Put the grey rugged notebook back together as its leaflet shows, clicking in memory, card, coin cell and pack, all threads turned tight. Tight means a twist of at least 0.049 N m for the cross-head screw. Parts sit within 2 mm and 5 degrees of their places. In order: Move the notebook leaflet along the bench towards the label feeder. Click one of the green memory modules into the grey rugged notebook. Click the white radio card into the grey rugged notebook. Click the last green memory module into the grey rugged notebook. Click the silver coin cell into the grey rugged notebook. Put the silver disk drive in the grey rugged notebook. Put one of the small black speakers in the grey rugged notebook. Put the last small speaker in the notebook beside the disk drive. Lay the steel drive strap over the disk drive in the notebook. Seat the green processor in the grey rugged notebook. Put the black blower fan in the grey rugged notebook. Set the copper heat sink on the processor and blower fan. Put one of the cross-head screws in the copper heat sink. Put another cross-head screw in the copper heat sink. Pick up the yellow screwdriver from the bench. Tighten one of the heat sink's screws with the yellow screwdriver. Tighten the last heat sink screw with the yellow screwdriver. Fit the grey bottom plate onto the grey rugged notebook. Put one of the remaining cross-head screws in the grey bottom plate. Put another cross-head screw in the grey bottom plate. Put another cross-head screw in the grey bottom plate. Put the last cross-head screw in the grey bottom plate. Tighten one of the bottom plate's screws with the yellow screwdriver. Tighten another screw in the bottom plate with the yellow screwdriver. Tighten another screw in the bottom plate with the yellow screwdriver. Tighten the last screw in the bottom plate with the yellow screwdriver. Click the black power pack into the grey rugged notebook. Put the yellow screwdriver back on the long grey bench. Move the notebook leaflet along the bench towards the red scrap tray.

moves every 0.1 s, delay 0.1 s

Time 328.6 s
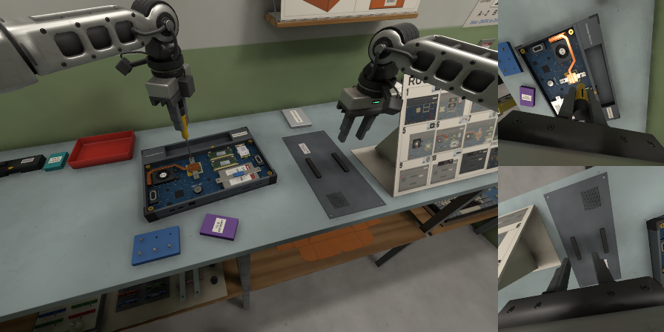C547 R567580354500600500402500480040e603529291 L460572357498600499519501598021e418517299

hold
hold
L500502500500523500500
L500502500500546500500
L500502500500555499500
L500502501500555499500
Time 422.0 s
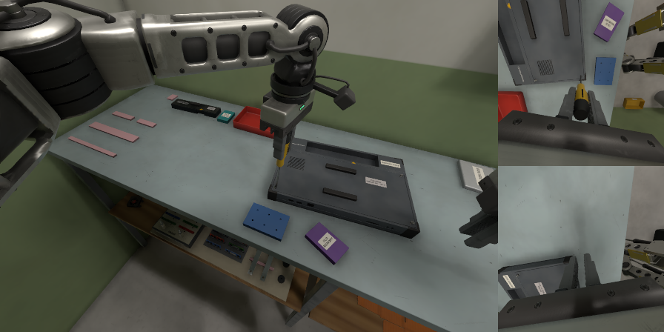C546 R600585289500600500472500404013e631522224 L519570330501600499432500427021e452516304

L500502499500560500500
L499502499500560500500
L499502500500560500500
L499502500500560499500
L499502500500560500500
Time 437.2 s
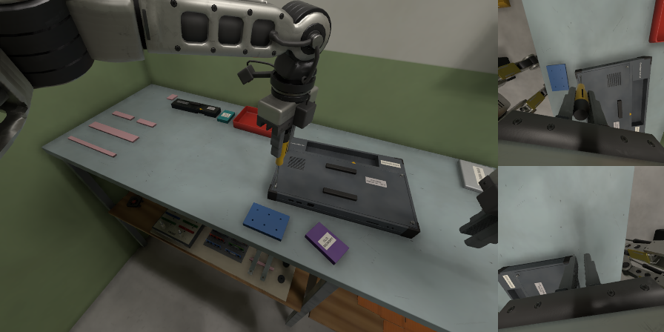C547 R600584289500600500472500404013e631522224 L518570330499600501569500572021e453506302

hold
L500502500
L500502500501500500500
hold
hold
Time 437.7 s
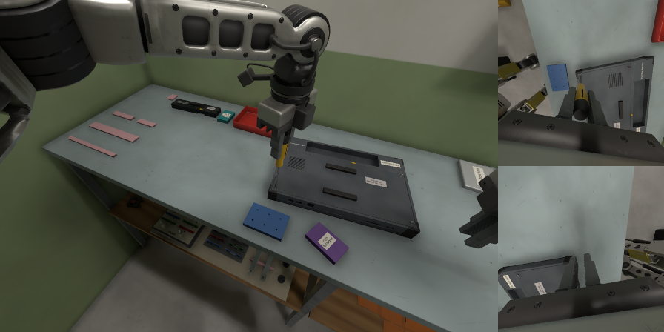C546 R600584289500600500472500404013e631522224 L518570330499600501569501573021e453506302

L500502502500523500500
L500502502500545500500
L501502502500554500500
L501502502501555500500
L501502502501556500500
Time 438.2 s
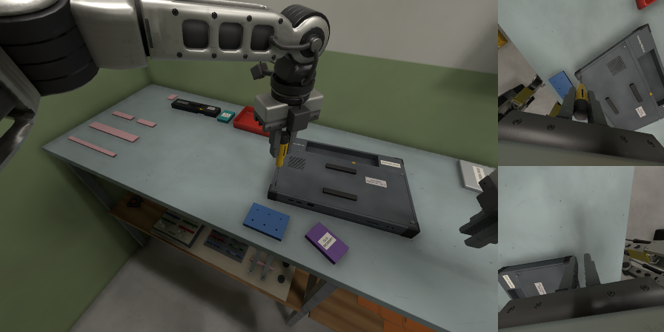C546 R600584289500600500472500404013e631522224 L519570331499600501596501529021e453508302

L501502501501556499500
L501502501501556499500
L502502501501555499500
L502502501500555500500
L502502500500556499500
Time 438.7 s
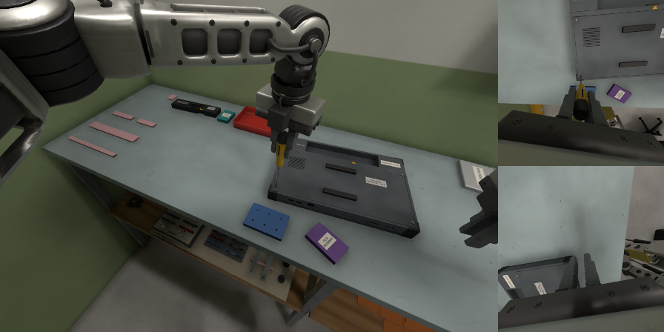C546 R600584289500600500472500404013e631522224 L519570331500600501581501441021e452511303

L502502500501556499500
L501502499500555499500
L501502499500555499500
L501502499500556499500
L500502499500556499500
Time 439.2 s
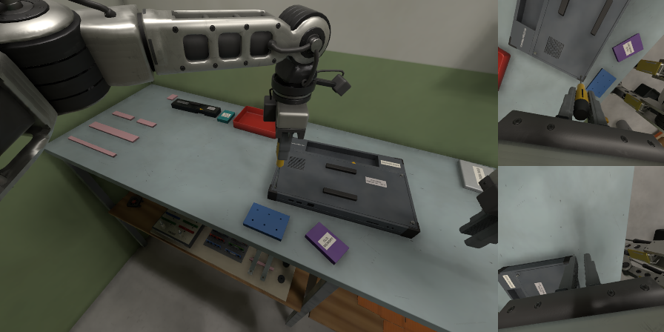C547 R600584289500600500472500404013e631522224 L519571330501600500483500401021e452514304

L500502499499556499500
L500502499499556499500
L499502498500556499500
L499502498500555499500
L499502499499555500500
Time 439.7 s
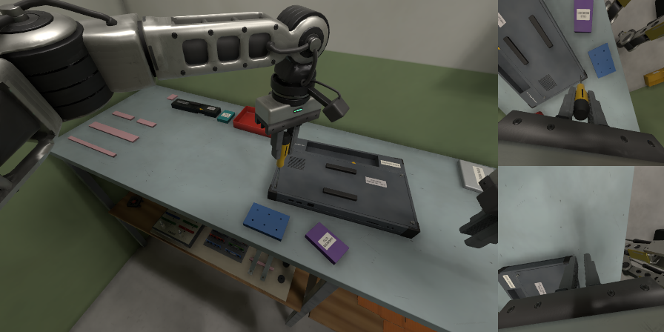C547 R600584289500600500472500404013e631522224 L519571330501600499411500454021e451516304

L499502500499556500500
L499502500499556500500
L498502500500556500500
L499501500500552500500
L499499500500533500500
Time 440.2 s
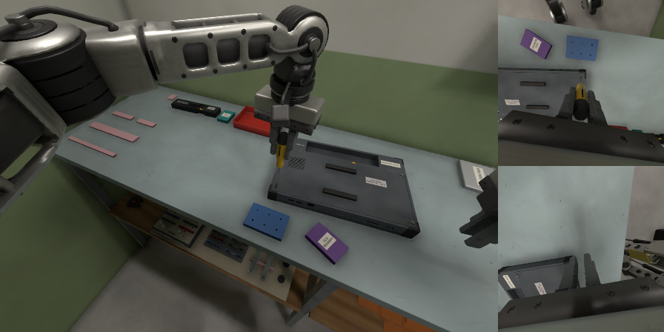C547 R600584289500600500472500404013e631522224 L519571329500600499420501560021e451518304

L500496500500509500500
L500495500500480500500
L501497500500457500500e500492499
L502500499500447500500
L501500499500446500500
